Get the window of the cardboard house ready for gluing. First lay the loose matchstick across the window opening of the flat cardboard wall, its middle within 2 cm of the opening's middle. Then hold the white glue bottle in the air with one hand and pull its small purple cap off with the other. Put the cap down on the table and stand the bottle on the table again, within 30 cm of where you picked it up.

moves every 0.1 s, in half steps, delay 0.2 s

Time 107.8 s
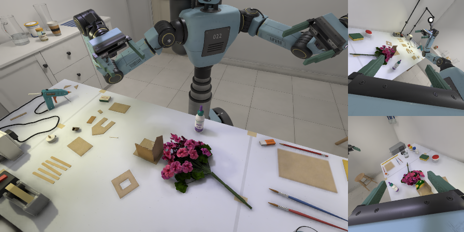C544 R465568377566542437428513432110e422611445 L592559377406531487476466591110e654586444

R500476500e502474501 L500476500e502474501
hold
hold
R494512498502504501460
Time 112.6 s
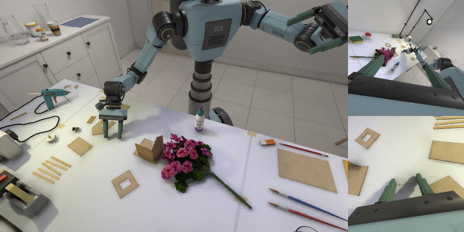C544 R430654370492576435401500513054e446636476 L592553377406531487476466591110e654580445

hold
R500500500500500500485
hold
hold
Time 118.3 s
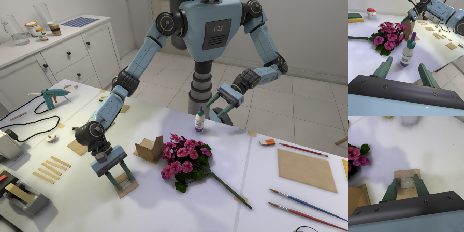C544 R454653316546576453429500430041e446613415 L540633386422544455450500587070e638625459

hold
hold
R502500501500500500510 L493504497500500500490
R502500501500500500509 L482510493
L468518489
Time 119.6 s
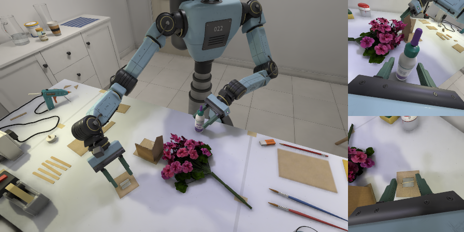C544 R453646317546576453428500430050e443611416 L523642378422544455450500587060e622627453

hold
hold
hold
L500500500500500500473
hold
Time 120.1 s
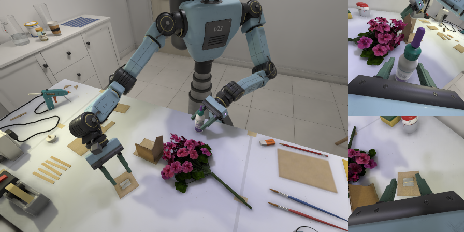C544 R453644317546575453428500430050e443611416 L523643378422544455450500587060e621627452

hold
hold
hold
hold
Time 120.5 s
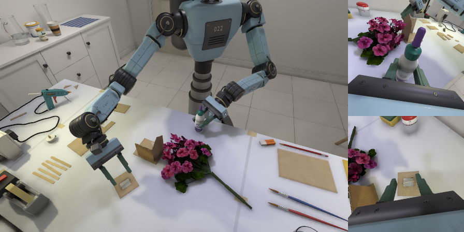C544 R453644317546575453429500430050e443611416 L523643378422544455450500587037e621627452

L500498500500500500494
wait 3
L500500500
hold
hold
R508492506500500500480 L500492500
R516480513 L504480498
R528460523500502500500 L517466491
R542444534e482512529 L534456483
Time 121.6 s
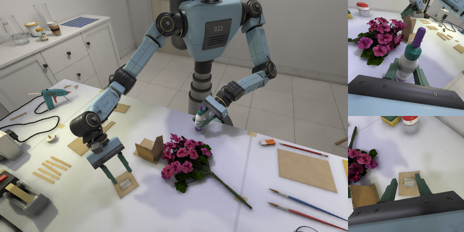C544 R455642319546575453429500430033e442611418 L523641378422544455450500587037e621626452

R553428543e482508529 L550452476
R562420547500502500500e483502525 L555456473
R565418550e486498517 L546466475499500502500
R567422551 L532480482
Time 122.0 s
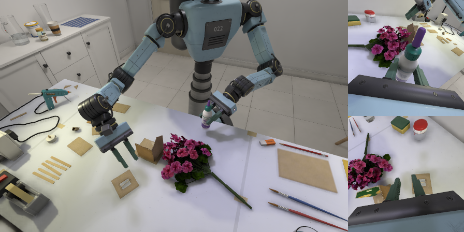C544 R466628327545575452427500431030e438613424 L532632373422544455450500587037e628621449

R570430553501502498500 L516492493
R575436557
R579448561500502500500e505504497
R585456563
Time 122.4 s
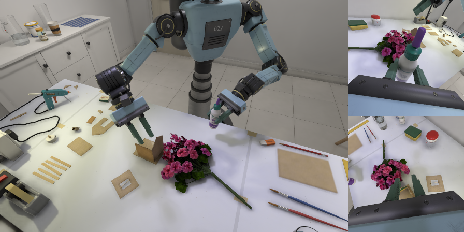C544 R483611341544575451426500433030e436612425 L537629371422544455450500587037e631619449

R588460563498502499500
R587460564
R587462567501502498500e525498469
R588464566501502498500e530492460
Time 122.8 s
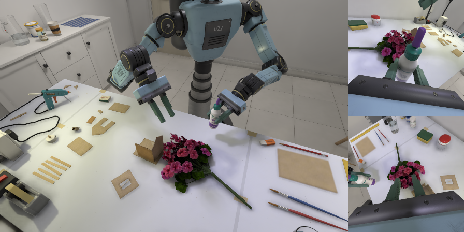C544 R500603353544575450425499434030e438612422 L536629371422544455450500587037e631619449

R591466565e522472453
R590466567500502500500e520458447
R585470563e526448442
R583478556e533448442
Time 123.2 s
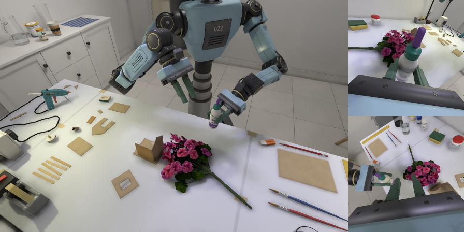C544 R519596368543575449424499435030e444607412 L536630371422544455450500587037e630619449

R572494542501500498500e533462455
R557506525e531478468
R537516509501500498500e515490484
R520518501e503496497
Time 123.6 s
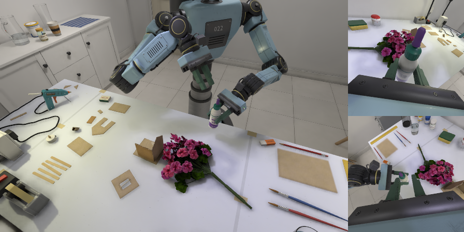C544 R534594377542575449423500436030e451598402 L536629371422544455450500587037e630619449

R507512498e496498502
hold
hold
hold
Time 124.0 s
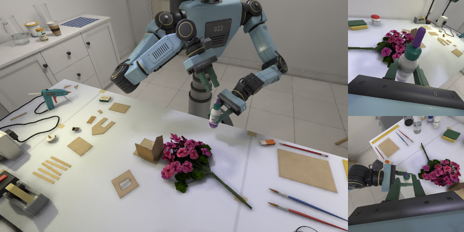C544 R536597377543575449423500436030e451598402 L536630371422544455450500587037e631619449

R505506497500500500496
R509516492
R516530487
R519538482
R519536479
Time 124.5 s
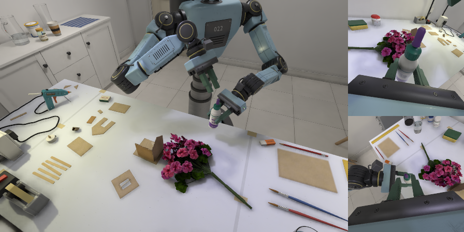C544 R538599376543574449423500436026e452600402 L536630371422544455450500587037e631619449

R518530481
R513520487
R506512492
R503506497
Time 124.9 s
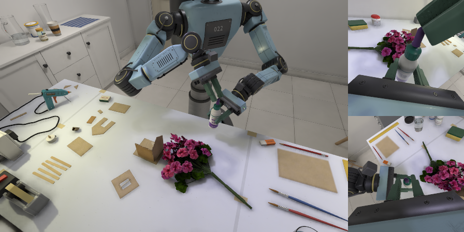C544 R542606372543575449423500436026e454603403 L536630371422544455450500587037e631619449

hold
R500500500
hold
R500500500498500499474
hold
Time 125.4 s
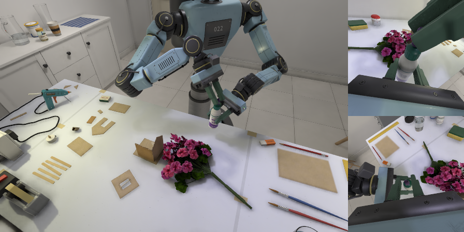C544 R542607371543575449423500436026e454604403 L536629371422544455450500587037e631619449

hold
hold
hold
hold
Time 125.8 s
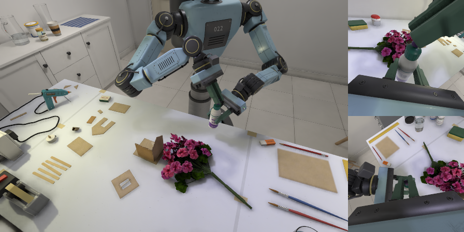C544 R542607371543574448423500436012e454604403 L536629371422544455450500587037e631619449

R500494500
R500490500
R500482500
R500476500500500500500
R500470500
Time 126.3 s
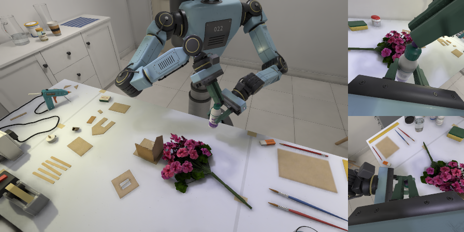C544 R542606371543574449423500436012e455603403 L536628371422543455450500587037e631619449

R500466500
R500458500
R497452500
R497456500
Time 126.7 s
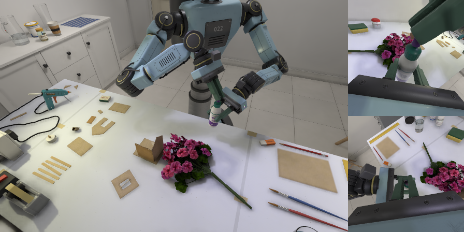C544 R543602371542575449423500436012e457601400 L536626371421542455450501587037e631618448

R497476503
R502492501
R500500500
hold
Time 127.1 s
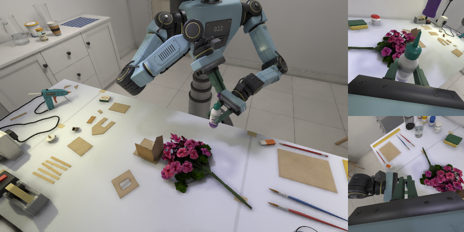C544 R542595371543574448423500436009e458598398 L536630371422544455450500587037e630619449

R499502502
R497502500
R491506492 L497500500
R478512485 L492502504
R457524473 L485508509
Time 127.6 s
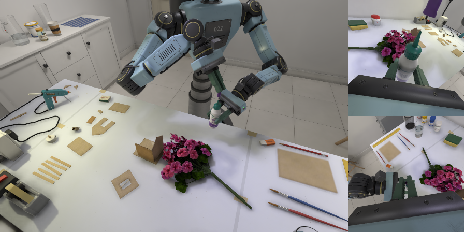C544 R542595371543574449423500436009e457598399 L536630371422544455450500587037e630619449

R439534467 L478510511
R421548470 L474514513
R411558480 L470516515
R415570501500502500500 L468516518
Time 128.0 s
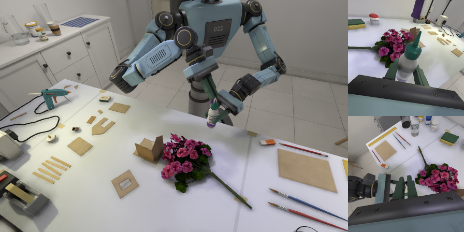C544 R529602364543574449423500436009e442598408 L532632373422544455450500587037e628621449

R424578518499502502500 L469514516
R438588532 L473516514
R452596541 L474518513
R462602547 L483522509501500498500
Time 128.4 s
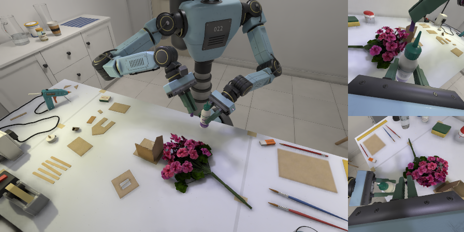C544 R513619367542574448423499437009e422587427 L525635376422544455450500587037e624624450

R470604547 L489522507
R477596541 L495516503
R482582532 L499510502
R488562518 L500506500
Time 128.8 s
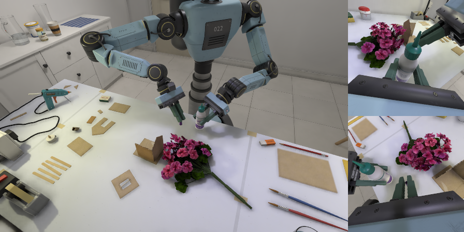C544 R506641377542574448423500436009e418576433 L523639378422544455450500587037e621626451

R494540508
R499518502
hold
hold
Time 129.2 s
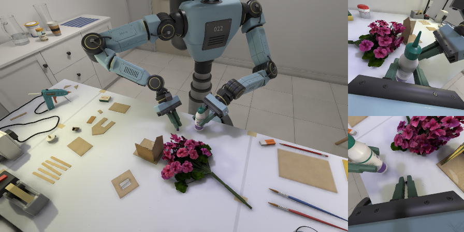C544 R504649379543574448423500436009e417579434 L523640378422544455450500587037e621626451

hold
R500510503
R502514501503500500500
R500500500502500501500
R500500500503500500500
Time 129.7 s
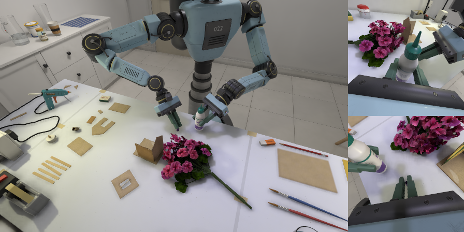C544 R504649379543574448423499436009e418580434 L523640378422544455450500587037e621626451

R500500500
hold
hold
hold
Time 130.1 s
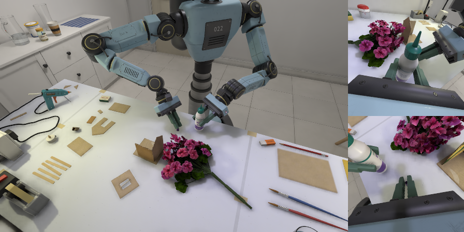C544 R504649379543574449423500436009e417579434 L523640378422544455450500587037e621626451

R500502500
R500506500
R501510498502500501500
R500500500
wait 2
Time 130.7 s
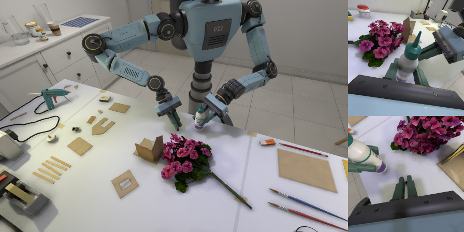C544 R504649379542575449423500436009e418579434 L523640378422544455450500587037e621626451

hold
hold
R500500500498500499500
R500502500
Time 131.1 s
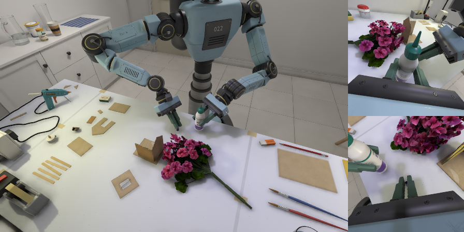C544 R504649379542575449423500436009e418579434 L523640378422544455450500587037e621626451

R501506498
R500500500
hold
hold
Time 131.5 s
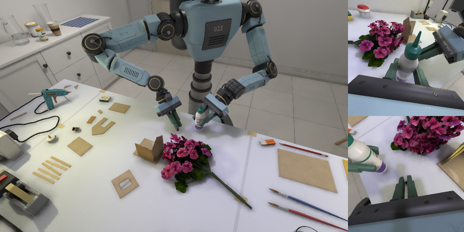C544 R504649379543574448423500436009e417579434 L523640378422544455450500587037e621626451

hold
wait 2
R501500498500500500526
hold
hold
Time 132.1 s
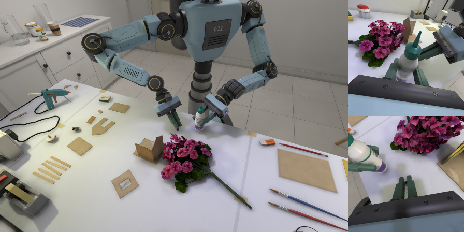C544 R504649379543574449423500436009e417579434 L523640378422544455450500587037e621626451

hold
hold
R497492503 L500502500
R495480506 L500506500
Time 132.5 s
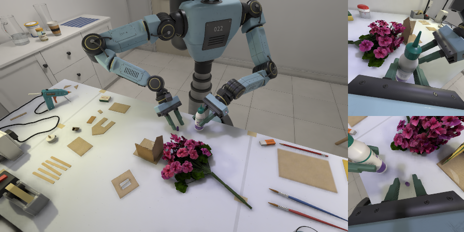C544 R504649379543574449423500436035e418579434 L523640378422544455450500587037e621626451

R492466509 L500510500
R490454512 L500512500
R486444517500498500500 L500512500
R487450516 L502510501
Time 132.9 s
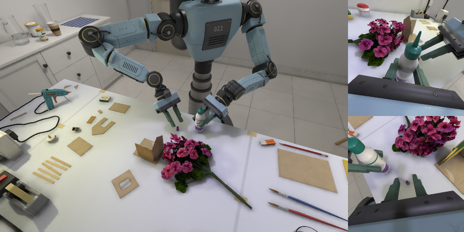C544 R502641381543574449423500436035e418566433 L523643378422544455450500587037e621626452

R491472508
L500502500
hold
hold
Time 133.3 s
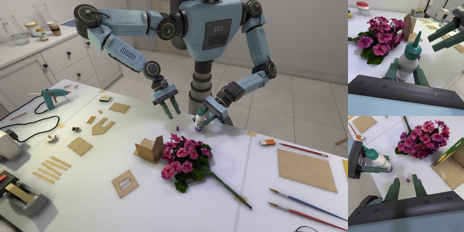C544 R501636383543574449423500436035e419553433 L523643378422544455450500587037e621627452

L500500500500500500531
hold
hold
hold
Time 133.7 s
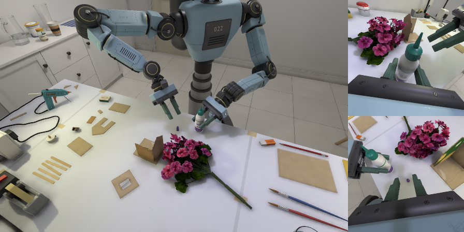C544 R501636383543574449423500436035e419553433 L523643378422544455450500587064e621627452

hold
L509496505
L520490511
L537478522
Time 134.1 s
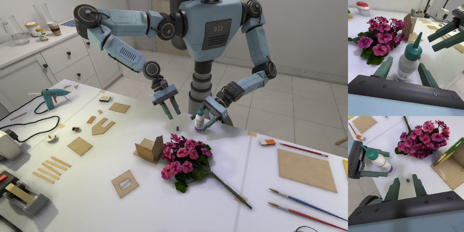C544 R501636383543574449423500436035e419553433 L524643378422544455450500587068e622627452

L552466531
L558456533
L556452532
L544458525
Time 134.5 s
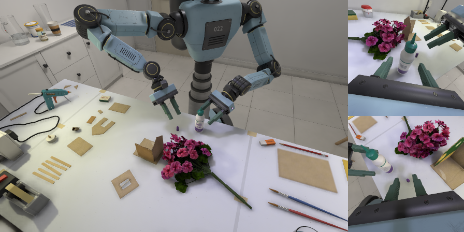C544 R501636383543574449423500436035e419553433 L535635385422544455450500587068e632626457

L527472517
L512486507
hold
hold
